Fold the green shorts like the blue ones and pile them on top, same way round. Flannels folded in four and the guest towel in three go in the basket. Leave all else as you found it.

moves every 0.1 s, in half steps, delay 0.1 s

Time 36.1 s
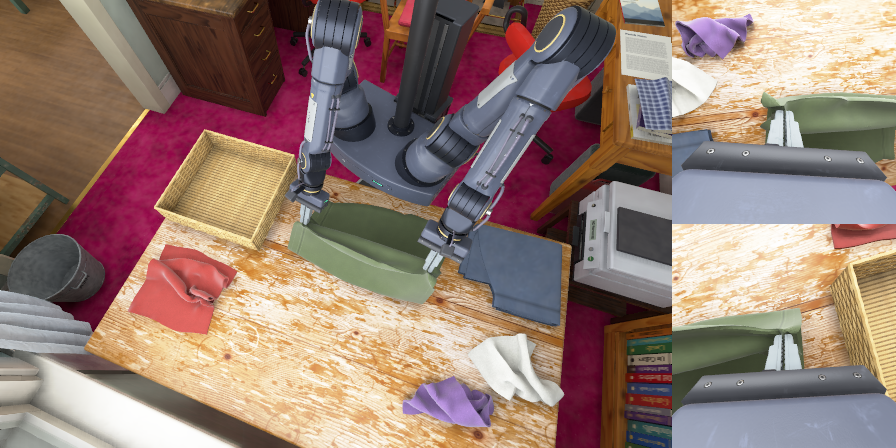C566 R469732356478591464415500552003e499609406 L554708310478591464415500552002e599599375

R482502484 L477500481 B487499504
R480500486 L477500481500502500500 B486500503
R480500486 L477500481 B486500503
R479502483500502500500 L476502479500502500500 B485499504
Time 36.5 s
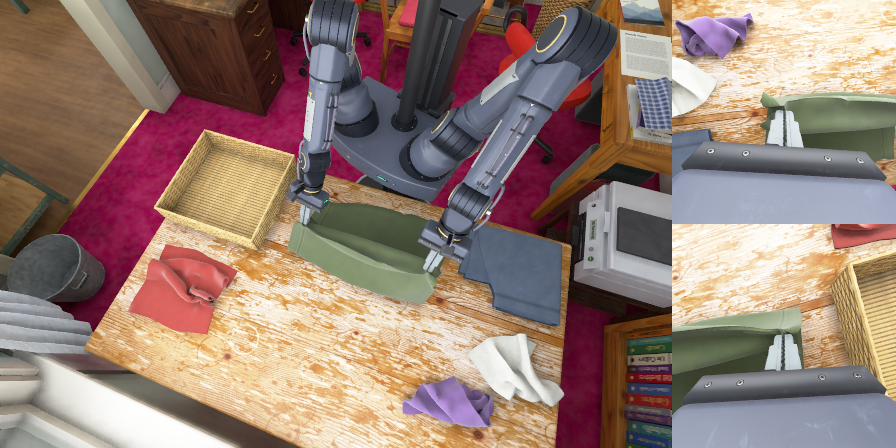C566 R469732356478591464415500552003e497609408 L554708310477591465415499552002e599599374

R477502483 L474502478 B485499504
R478500485 L474500480498502500500 B485499504
R477500483500502500500 L474500478 B484499504
R477500481 L474500478500502500500 B483499505
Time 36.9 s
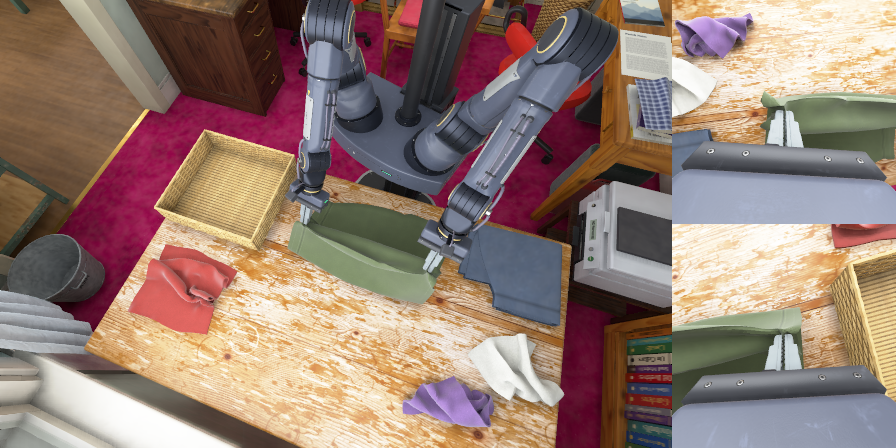C566 R469732356478591464415500552003e496610412 L554709309477591464415499552002e600600374

R475500482498502500500 L474500478500502500500 B484499505
R475502482498502500500 L473500476 B484499505
R474502480e461508502 L471500474498502500500 B483499504
R475502482500502500500e459508502 L471500476 B482499504
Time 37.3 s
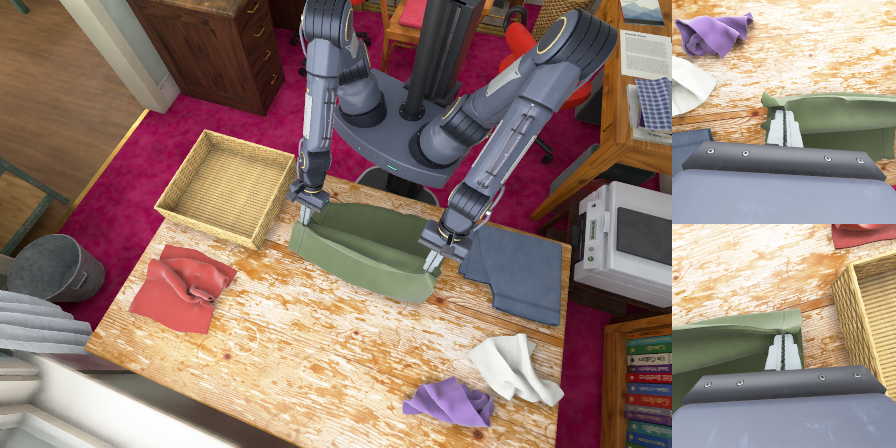C566 R469732356478591464415500552003e493613417 L554708310478591464415499552002e601601376

R474500480e465508501 L471500476500502500500 B482499505
R474500480500502500500 L473500476500502500500 B483499505
R474502478500502500500 L470500472500504500500 B482499505
R472502480 L470500472 B482499505
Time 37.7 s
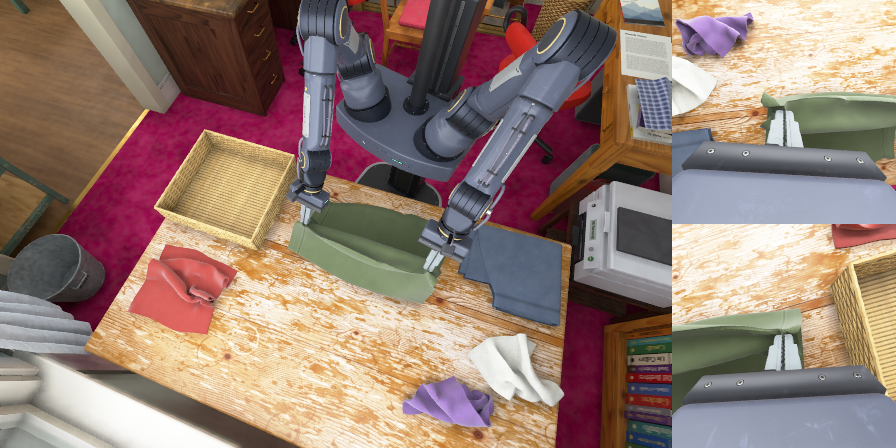C566 R469732356478591465415500552003e492614420 L554708310478591465415499552002e602602377

R475500482498502500500 L473500474 B482499505
R474500480 L471500474498502500500 B482499505
R474500480500502500500 L471500476 B482499505
R472500480500504500500 L471500474500502500500 B482499505
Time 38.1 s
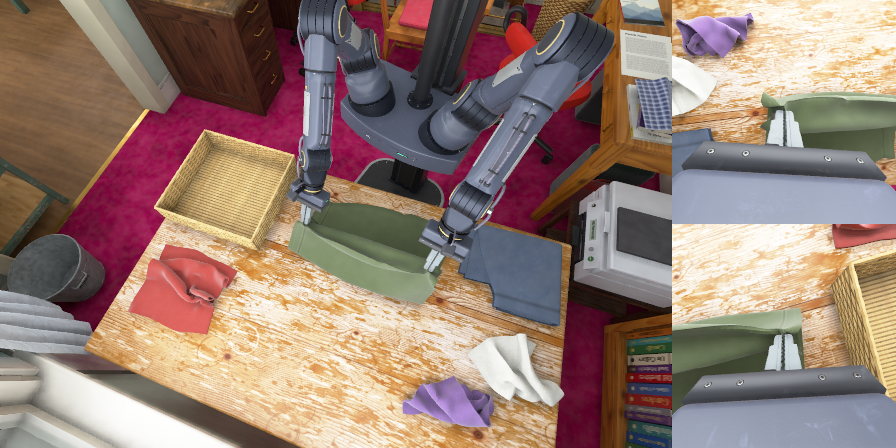C566 R469732356478591464415500552003e492617424 L555708310477591464415499552002e603605378

R474500480 L471500474500502500500 B482499505
R474500480 L471500474 B482499505
R474502480500502500500 L468500473500502500500 B482499505
R475500482 L471500476 B483499504
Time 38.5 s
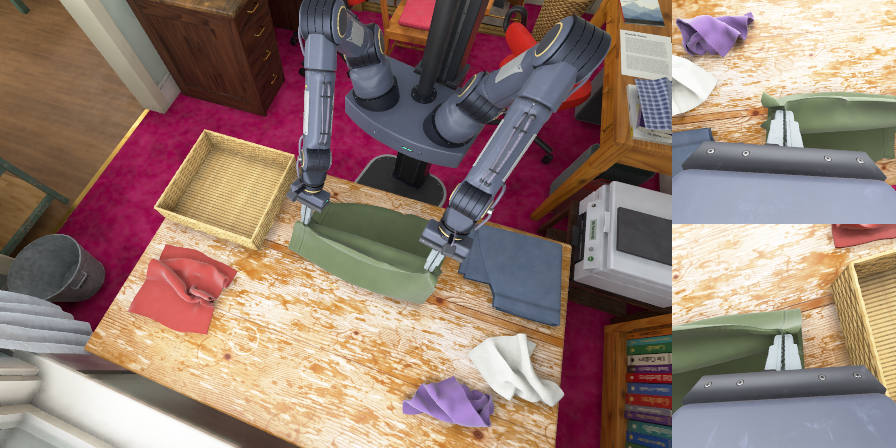C566 R469732356478591464415500552003e491620428 L555708310478591465415499552002e605607381

R474502480 L473500476498502500500 B483499504
R474502480500502500500 L471500476498504500500 B483499505
R477500481 L473500476 B483499505
R477500481498502500500 L475500475 B483499505
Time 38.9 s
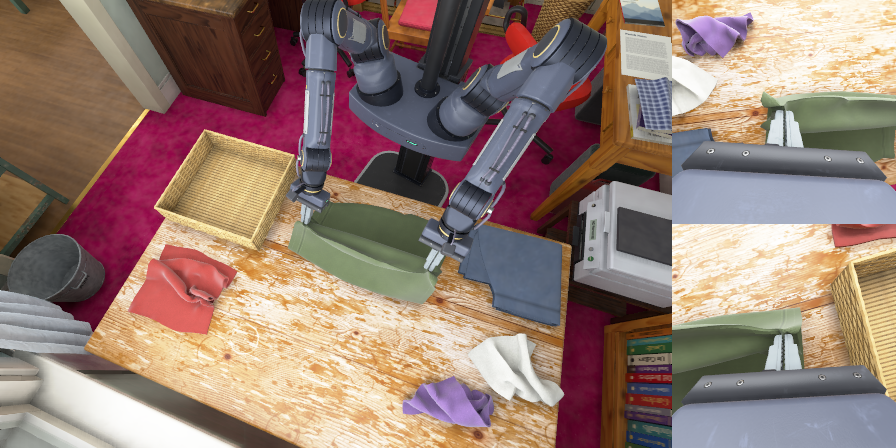C566 R470732356478591465415500552003e492624432 L555708310477591464415499553002e606610383

R477502483 L473500476500502500500 B484499504
R477500483500502500500 L474500478 B484499504
R477500481 L474500478 B484499504
R480500485500502500500 L477498481498502500500 B485499504
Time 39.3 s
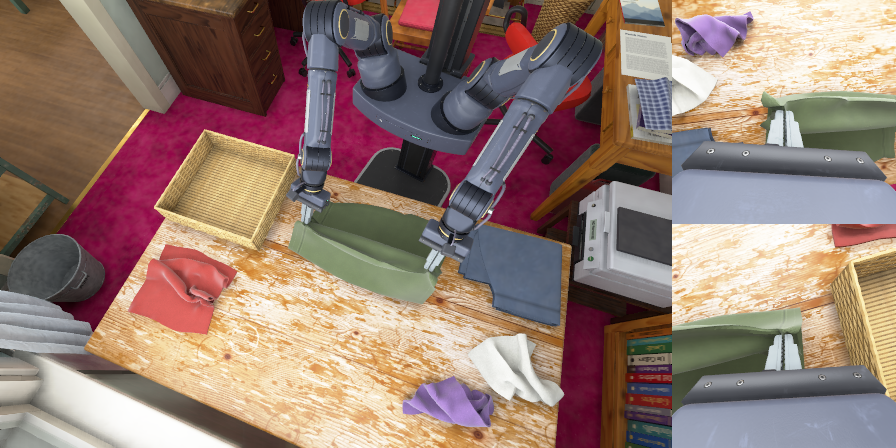C566 R470732356478591464415500552003e493627436 L555709310478591465415499552002e607613385

R478500485 L476500479 B486499504
R480500485498502500500 L478500479 B486499504
R480502485 L477500481500502500500 B486499504
R482502486 L479500483 B487499504
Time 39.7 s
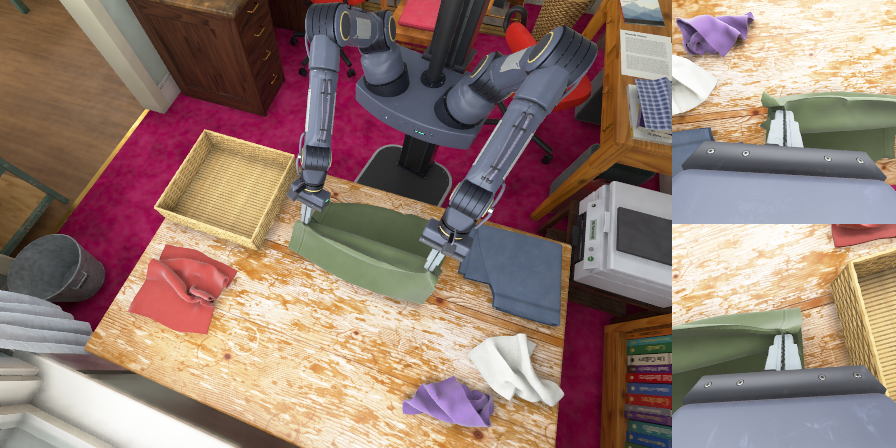C566 R470732357478591464415500552003e494631439 L555708310478591464415499552002e607617387

R482500486500502500500 L481500482 B488499503
R482500486 L481500482500502500500 B488500503
R483500488 L480500485 B488500503
R485500489 L484500485 B488499503
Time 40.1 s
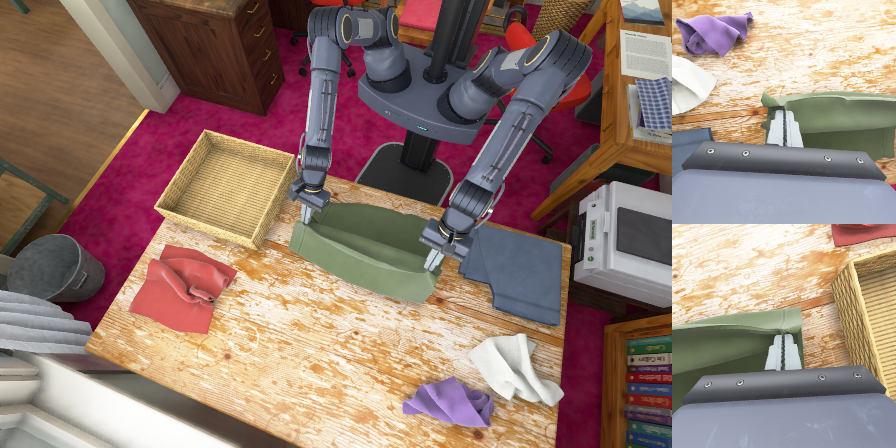C566 R470732357478591464415500552003e495634441 L555708310478591465415499552002e608620389

R485500489500502500500 L482500486498502500500 B489499503
R483500492 L483500488 B490500503
R487502489 L484502487 B491500503
R489502490 L487500489 B492499502
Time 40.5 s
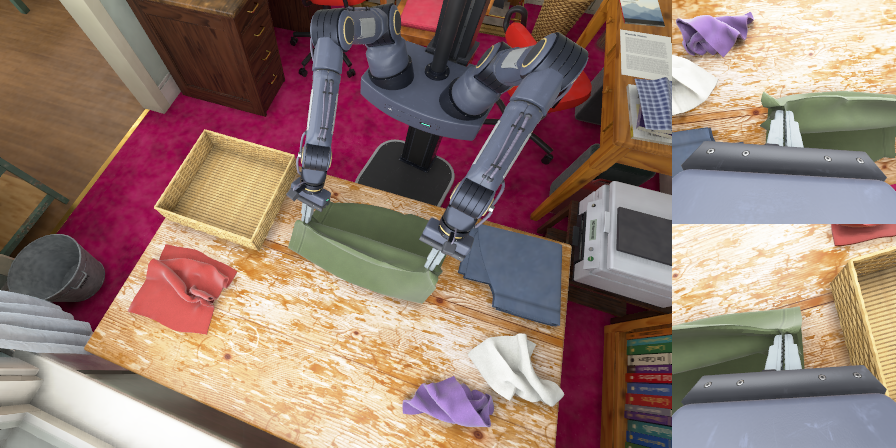C566 R470732357478591464415500552003e496638443 L555709311478591464415499552002e609624391

R490500492 L487498491 B492499502
R488500495498502500500 L488500493500502500500 B493500502
R491500496 L492500494 B494500502
R492500494 L494500491 B494500502
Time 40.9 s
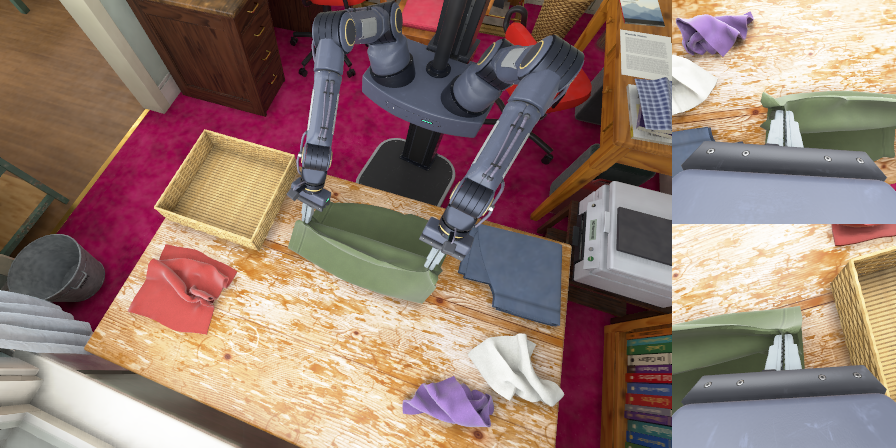C566 R470732357478591464415500552003e497639445 L555708311477591464415499552002e609625392

R493502496 L492500494 B495500501
R493500498 L493498498 B496499501
L495500497 B496499501
R496502499 L495502497
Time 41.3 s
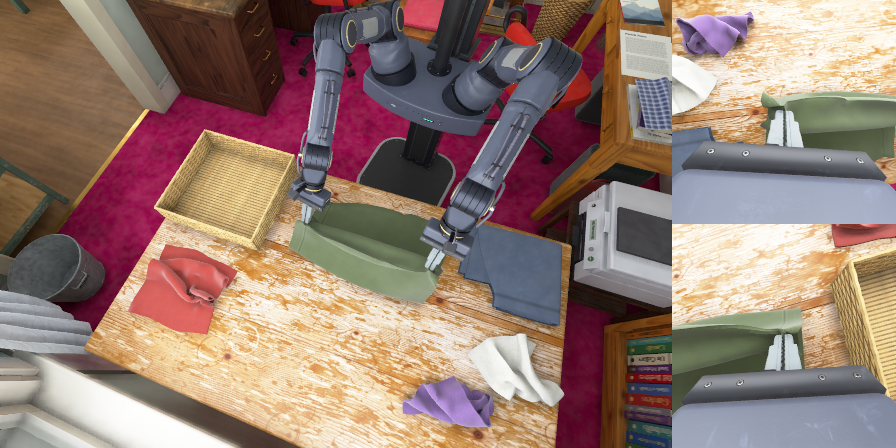C566 R470732357478591464415500552003e498641445 L555708311477591464415499552002e609627393

B498500500
hold
R500500502 L500500502
hold
